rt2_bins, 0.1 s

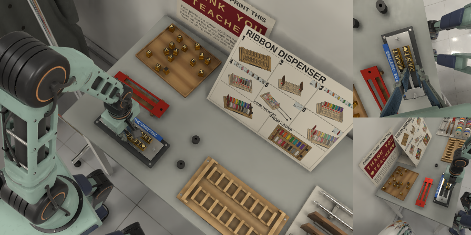R 307 102 50, 0 0 -100, -96 -26 -1, 22. Camera 171 -299 1129, 25 30 -92, 81 -59 3

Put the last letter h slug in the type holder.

0 128 128 129 128 128 128 201
